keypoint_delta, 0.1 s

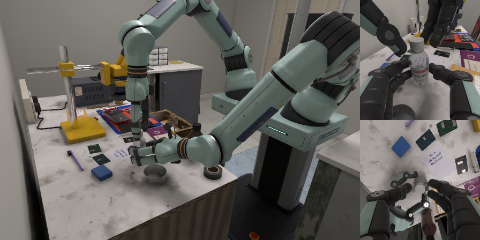R -120 329 681, 0 100 0, 0 0 100, 39, tips 0 -31 177, 15 30 178, -15 30 178. L -114 402 679, -78 34 53, 56 0 83, 36, tips 0 29 176, 15 -30 178, -15 -29 178. Camera 459, 2 39 92, 100 -5 0

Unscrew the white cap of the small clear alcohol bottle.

R501500497499500509499500491t500505500i500494500m500494500 L500500500492500488508500512t500471488i500523493m500523493
